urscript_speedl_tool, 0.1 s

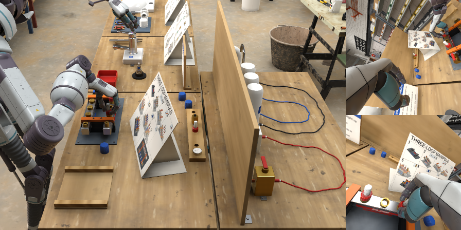R -294 1082 1641, -1 100 1, 97 1 -23, 18, tips 22 37 153, 30 76 154, 5 77 155. L -217 845 2076, 44 89 14, -55 15 82, 36, tips 21 -30 153, 30 -86 154, 6 -86 154. Base. Camera 1185, 0 56 83, 100 -1 0

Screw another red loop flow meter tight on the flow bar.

speedl(in_tool([0.000, 0.000, 0.000, 0.00, 0.00, 0.00]), a=5) # right
rq_move(247) # right
set_thumb([0.000, 0.000, 0.000]) # right
set_index([0.000, 0.000, 0.000]) # right
set_middle([0.000, 0.000, 0.000]) # right
speedl(in_tool([0.000, 0.000, 0.000, 0.00, 0.00, 0.00]), a=5) # left
rq_move(178) # left
set_thumb([0.000, 0.000, 0.000]) # left
set_index([0.000, 0.000, 0.000]) # left
set_middle([0.000, 0.000, 0.000]) # left
set_base([0.000, 0.000, 0.00])
